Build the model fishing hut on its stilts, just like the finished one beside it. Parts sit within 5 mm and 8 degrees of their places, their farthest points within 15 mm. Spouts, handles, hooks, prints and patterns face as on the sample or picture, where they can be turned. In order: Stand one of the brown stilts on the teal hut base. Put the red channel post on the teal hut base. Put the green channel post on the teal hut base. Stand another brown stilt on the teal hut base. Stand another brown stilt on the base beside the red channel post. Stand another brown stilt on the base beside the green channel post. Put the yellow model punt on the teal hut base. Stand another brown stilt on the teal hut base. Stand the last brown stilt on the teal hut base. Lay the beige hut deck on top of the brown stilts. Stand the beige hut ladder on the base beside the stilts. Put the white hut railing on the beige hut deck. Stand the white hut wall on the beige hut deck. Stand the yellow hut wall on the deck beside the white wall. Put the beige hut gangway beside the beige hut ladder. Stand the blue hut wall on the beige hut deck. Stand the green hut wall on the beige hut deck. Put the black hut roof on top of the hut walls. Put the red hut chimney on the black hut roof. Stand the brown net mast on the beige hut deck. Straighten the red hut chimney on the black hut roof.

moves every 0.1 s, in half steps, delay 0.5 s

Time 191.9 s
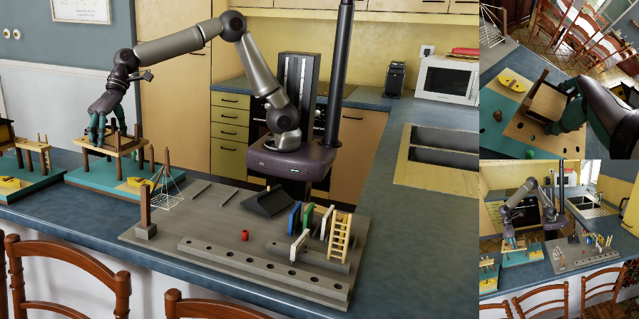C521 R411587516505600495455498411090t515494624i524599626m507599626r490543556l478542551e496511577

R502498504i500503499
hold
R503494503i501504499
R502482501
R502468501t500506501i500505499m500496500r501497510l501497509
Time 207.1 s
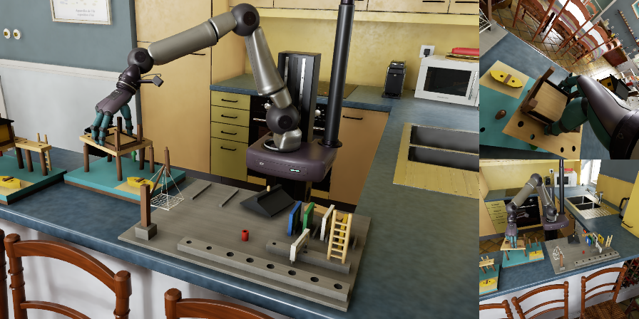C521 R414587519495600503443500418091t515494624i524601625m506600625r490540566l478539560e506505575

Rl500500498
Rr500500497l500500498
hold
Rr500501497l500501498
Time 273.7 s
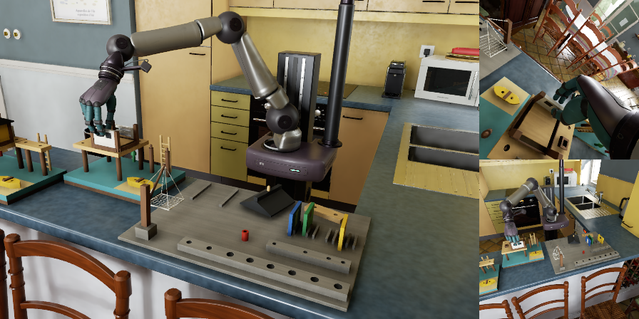C521 R411578505498600500464500407016t515531624i524562625m506562625r490541563l478539556e494512575

R580480421500528500500l501500501
R597488406500534500500
R609496398500538500500
R620500394499540502500
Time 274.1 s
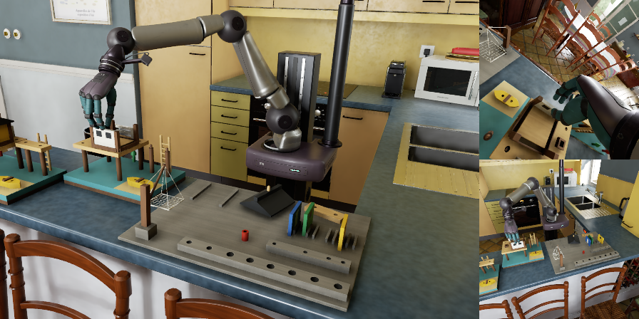C521 R413571502498600500462500408020t515529624i524564625m506564625r490541566l478539559e497510573

R627504395499542502500
R632508398497544500500
R636510402498546499500
R640514407498546499500
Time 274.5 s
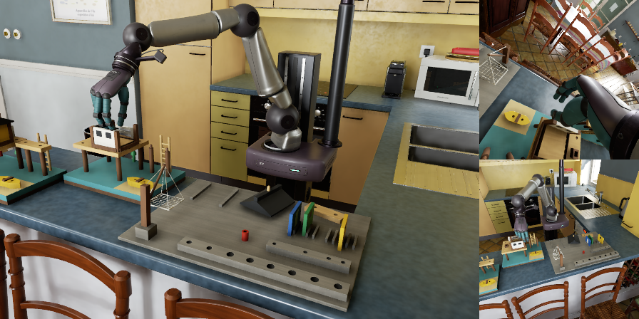C521 R427569487499600501446500416022t515528624i524565625m506565625r490540566l479539559e509505567

R643516413498546499500
R647518418499546502500e538508451
R649520425499546502500
R651522429499546502500
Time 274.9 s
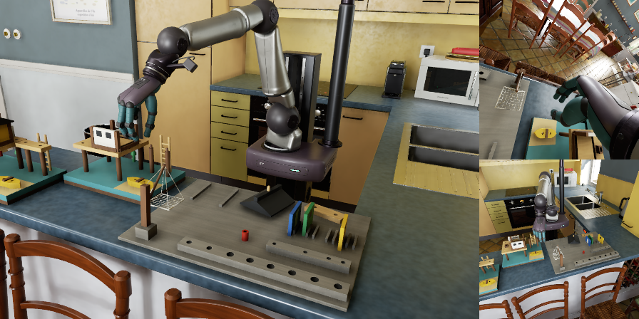C521 R446570472499600501429500430022t515528624i524565625m506565625r490540566l479539559e519502561

R653524436498546499500
R655526443498546499500
R656528451498546499500
R659530457498546499500
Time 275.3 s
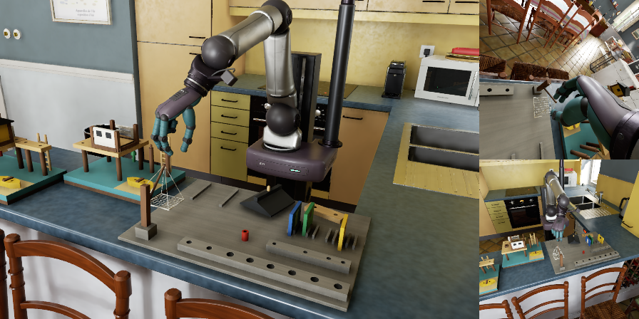C521 R474574455499600501411500454022t515528624i524565625m506565625r490540566l479539559e529503551

R661532464498546499500
R662534469500544500500
R660536478500542500500
R658538484500542500500
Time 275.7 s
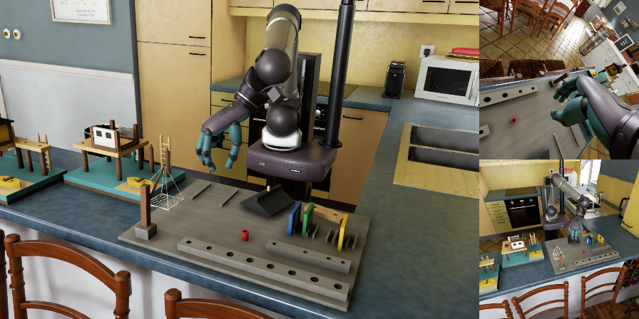C521 R500578445499600501402500479022t515528624i524565625m506565625r490540566l479539559e535507539

R651540489498540499500
R643542492498538499500e559564437
R623542497500532497500
R602540501501526498500
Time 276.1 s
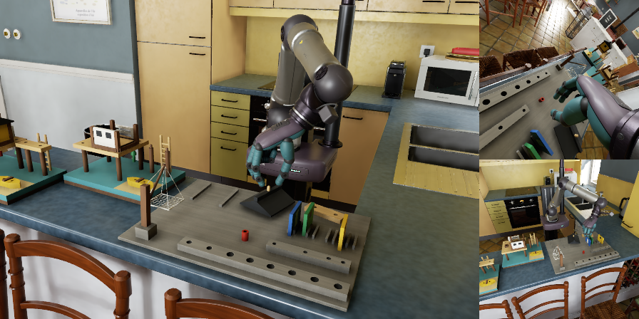C521 R527584438499600500400499505022t515528624i524565625m506565625r490540566l479539559e545514526

R574536504501518498500
R552532503500512500500
R529524503498508499500
R513516503
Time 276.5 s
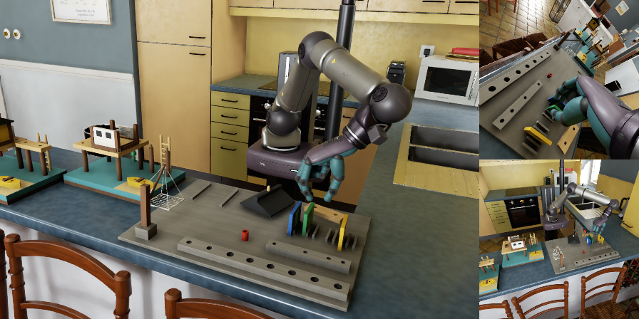C521 R552591436499600500404499527022t515528624i524565625m506565625r490540566l479539559e556524516

R505508504
hold
hold
hold
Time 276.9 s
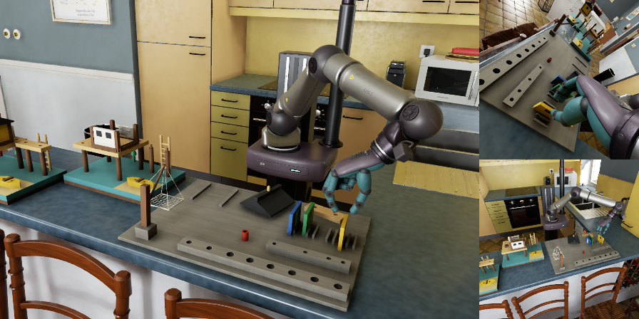C521 R563597436500600500407500536022t515528624i524565625m506565625r490540566l479539559e561530511

hold
hold
R497498503
R495498503
hold
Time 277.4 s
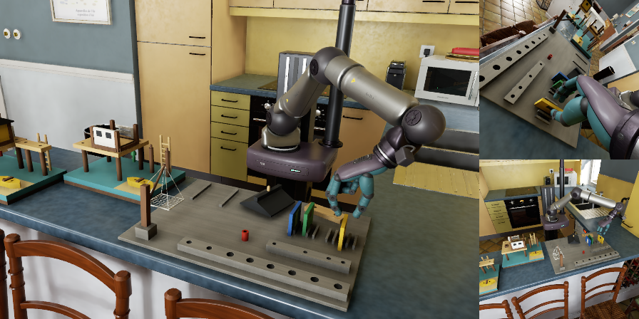C521 R564598437500600500407500537022t515528624i524565625m506565625r490540566l479539559e561531511

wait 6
R498504506
R498512506
R497520507
R498526506500500500500
R498528506
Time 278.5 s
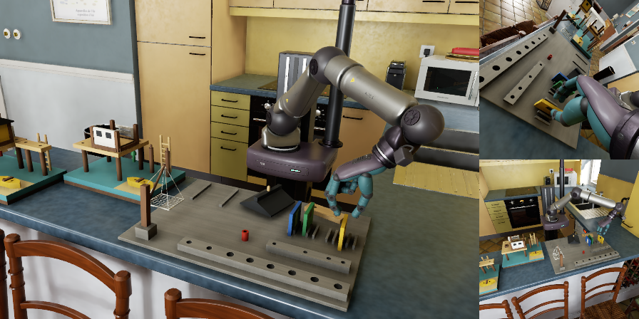C521 R563598437500600500407500537022t515528624i524565625m506565625r490540566l479539559e561530511

R497526503t500505500i500496500m500496500
R497518503
R497510503i500496500m500496500
R499504504t500504500i500495500m500496500
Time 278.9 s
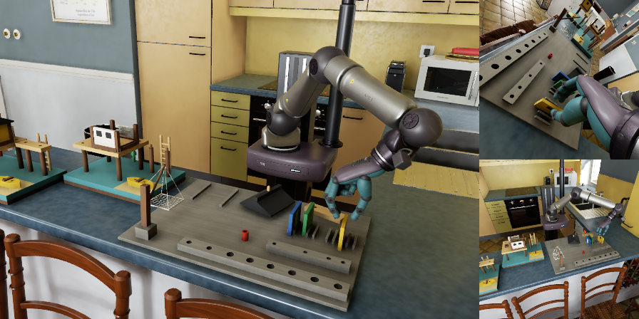C521 R563601437500600500407500537022t515528624i524565625m506565625r490540566l479539559e561530511

Rt500504500m500496500
Rt500504500i500495500m500496500
Rt500504500i500495500m500496500
Rt500504500i500495500m500496500
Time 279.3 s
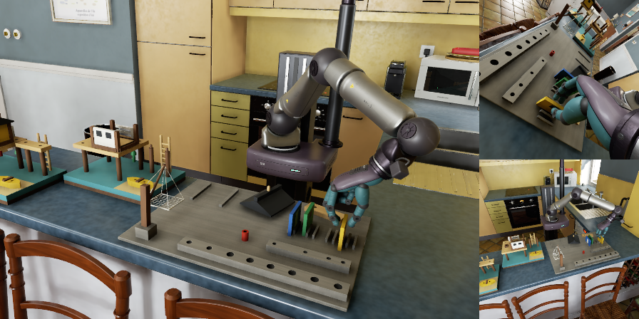C521 R562605437500600500407500537014t515533624i524562625m506562625r490540566l479539559e561531511

Rt500499500i499500500m500498500
Rt501505498i499498499m500499499r500500499
Rt501511496i499496498m500498498r500500497l500500498
Rt501514495i499494497m500496497
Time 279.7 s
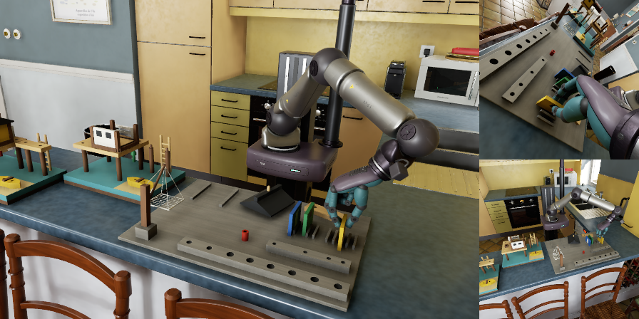C521 R563606437500600500407500537006t515536624i524557626m506558625r490540566l479539559e561531511

Ri499494498r500500497l501500497
Rm500495498r500500497l501501497
Rr500500497
R499492502t501511497r500500497l500500498
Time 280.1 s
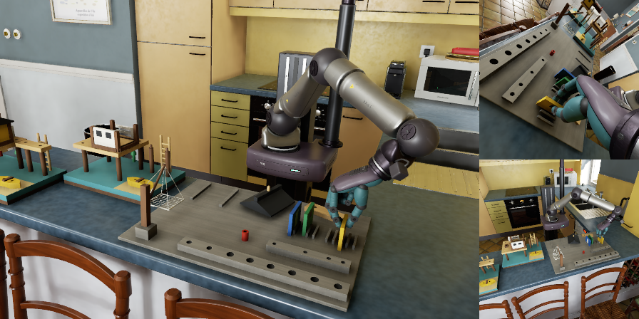C521 R563606437500600500407500537004t515537624i524556626m506556625r490540565l479539559e561531511

R499482502m499494498r500500497l500500498
R495466503
R488450506r500501497l500501498
R468436510
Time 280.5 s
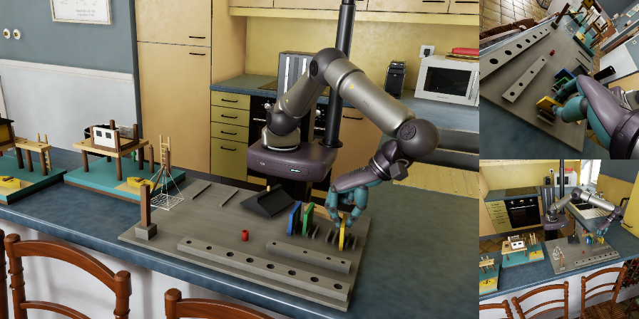C521 R563606437500600500407500537003t515538624i524556626m507557625r490540561l479540555e561531511

R442428517
R415424526r499501499l500501499
R390424534500502500500
R372426543e440442552
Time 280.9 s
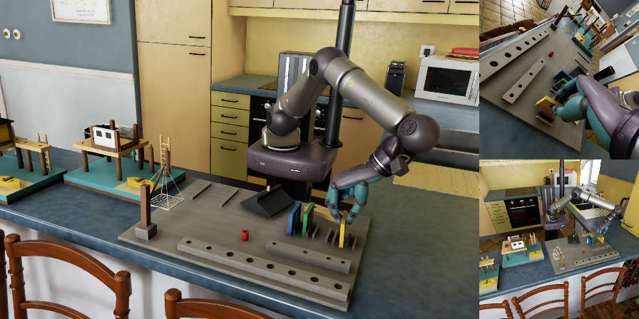C521 R562601437500600500407500537003t515538624i524556626m506556625r491540558l479540553e561530512

R360430549t502511496r500502499l500501499
R355434555500502500500
R352440558
R350444561
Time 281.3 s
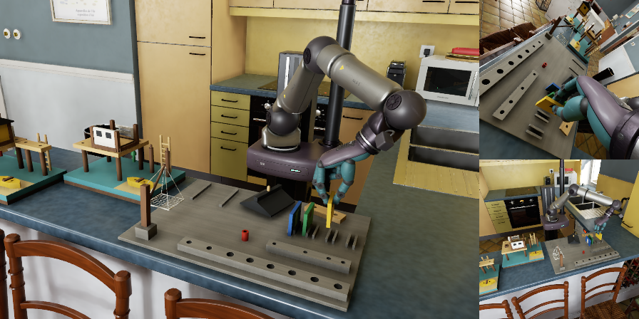C521 R552591440500600500407500537003t515538624i524556626m506556625r490541557l478541552e557524516

R350448564502502501500
R351450569
R352452571
R353454576499502502500
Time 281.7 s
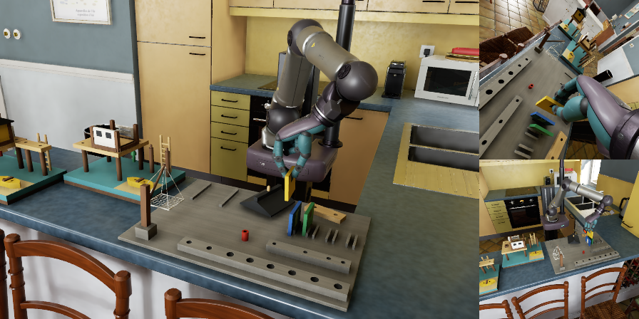C521 R529579448500600500407500538003t515538624i524556626m506556625r490543556l478542551e547514526

R353458579
R355460583499502502500
R355464586
R358466589500504500500
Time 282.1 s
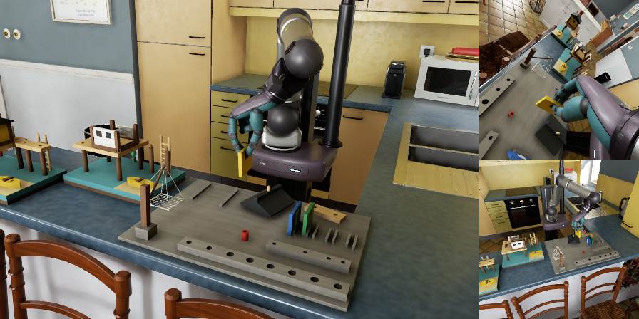C521 R501570460500600501408500539003t515538624i524556626m506556625r490543556l478542551e538507539

R359468591
R362472594
R364476598
R368480599500502503500e468498520
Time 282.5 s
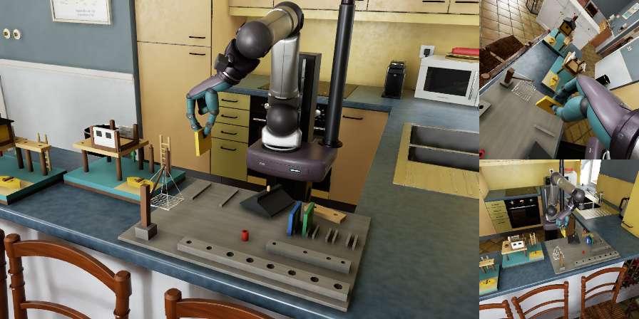C521 R476563473500600500408500540003t515538624i524556626m506556625r490543556l478542551e534503547

R375486597
R388492590
R406500578500502500500
R427508564
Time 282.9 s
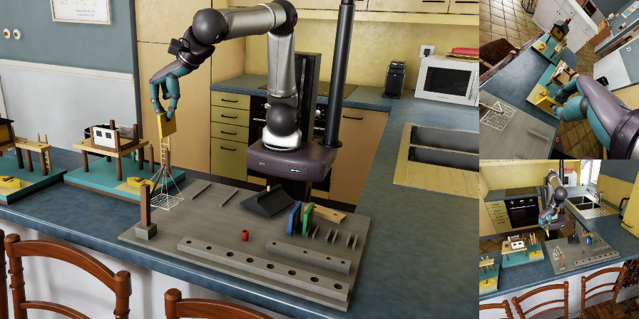C521 R452558488501600500409501541003t515538624i524556626m506556625r490543556l478542551e530502551

R447516550
R466518532
R483516517
R494510508
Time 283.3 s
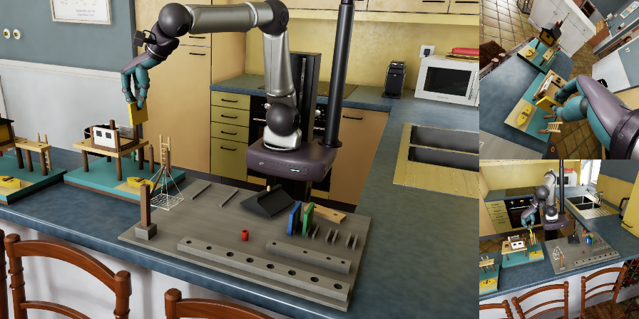C521 R434557502500600500409500542003t515538624i524556626m506556625r490543556l478542551e526502553

R499504504
hold
hold
Rt501510497m500494497
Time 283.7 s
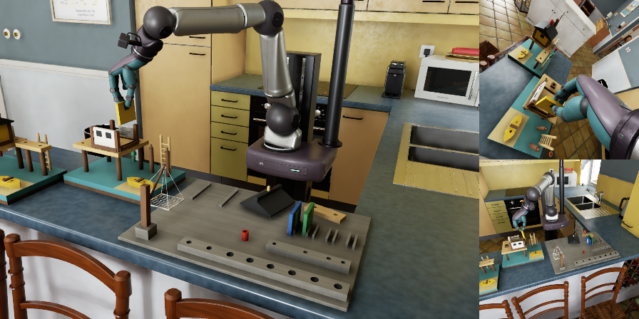C521 R425560509500600500409500542003t515538624i524556626m506556625r490543556l478542551e522503554

hold
hold
hold
hold
R504500501
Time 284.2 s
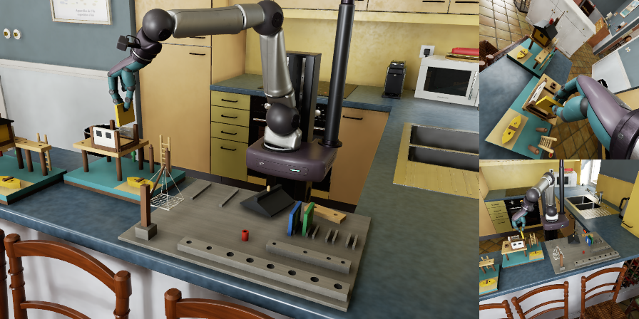C521 R425560510500600500409500542003t515538624i524556626m506556625r490543556l478542551e522503554

hold
hold
hold
hold
hold
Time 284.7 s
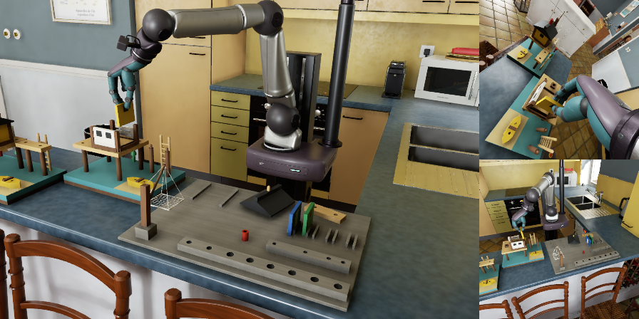C521 R425560510500600500409500542003t515537624i524556626m507556625r490543556l478542551e522503554

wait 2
R500500503500502503500
R500506503501504506500
R500510503501504508500
R500512503502504507500
R500512503
R502514501
R502514501
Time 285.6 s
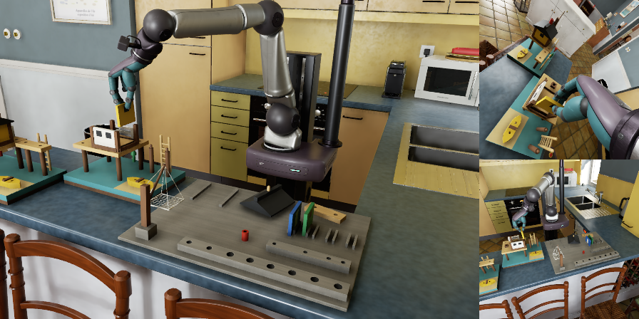C521 R425561510499600500410499543003t515537624i524556626m507556625r490543556l478542551e522503554

R502514501
R500512503
R500512503
R500512503
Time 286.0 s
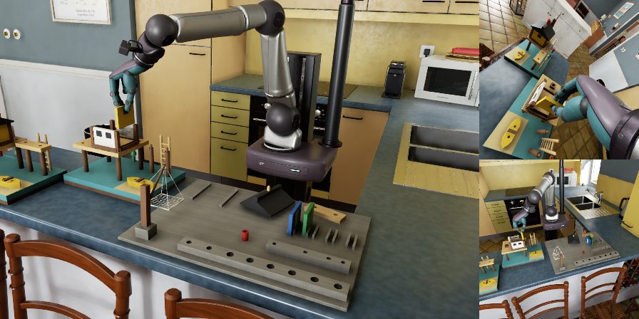C521 R425563510496600502411496545003t515537624i524556626m507556625r490543556l478542551e523503553

R500514503
R502514501
R502512501
R502512501
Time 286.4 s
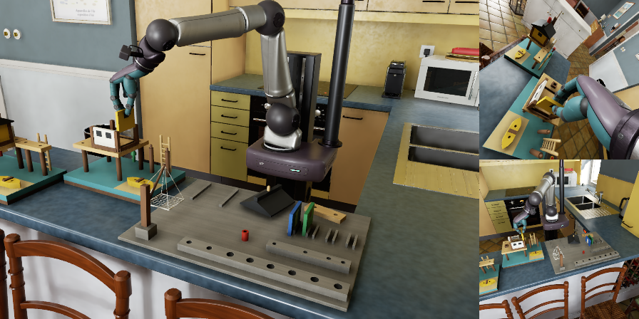C521 R425565510496600502411496545003t515537624i524556626m507556625r490543556l478542551e523503553

R500512503
R500514503
R500512503
R500512503
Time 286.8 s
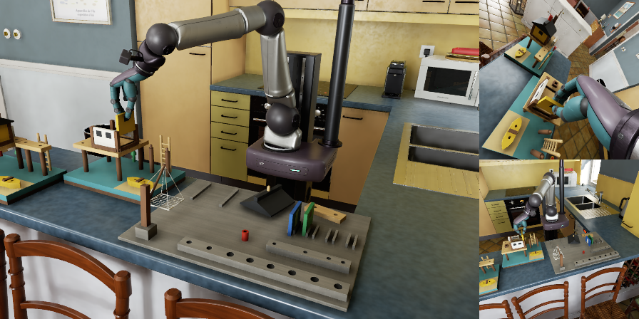C521 R425568510496600502411496545003t515537624i524556626m507556625r490543556l478542551e523503552

R500512503
R502512501
R502514501
R502512501
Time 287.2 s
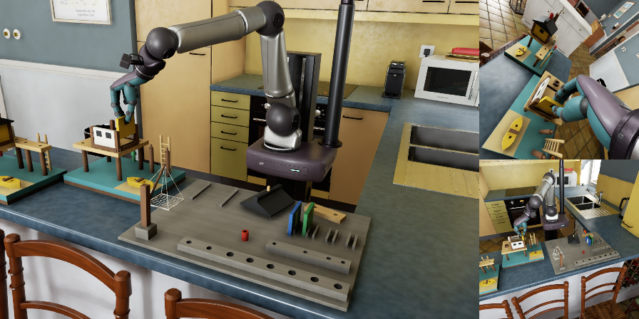C521 R425570510496600502411496545003t515537624i524556626m507556625r490543556l478542551e522503552

hold
hold
R500500503
hold
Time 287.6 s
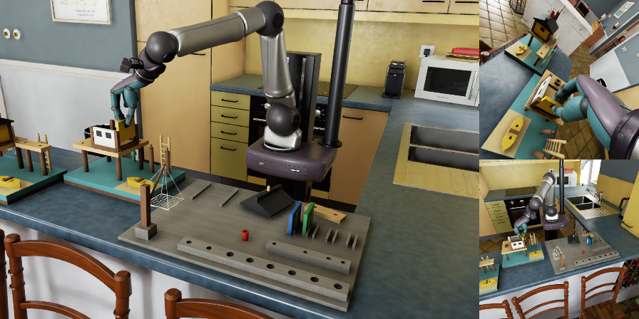C521 R425572510496600502411496545003t515537624i524556626m507556625r490543556l478542551e522504552

hold
R500502503
R500506503
R500510503
R502512501
